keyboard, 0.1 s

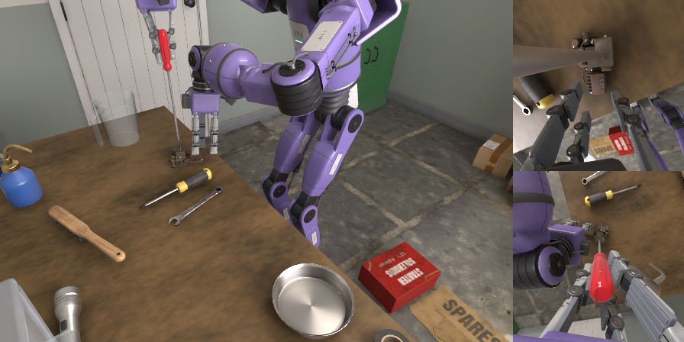R -232 294 897, 0 100 0, -98 0 -19, 18. L -158 567 884, -8 97 -21, -27 18 94, 41. Camera 612, 0 60 80, 100 0 0

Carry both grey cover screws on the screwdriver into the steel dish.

R> a1 w1 x18 L> d9 r11 s13 i5 j2 x11
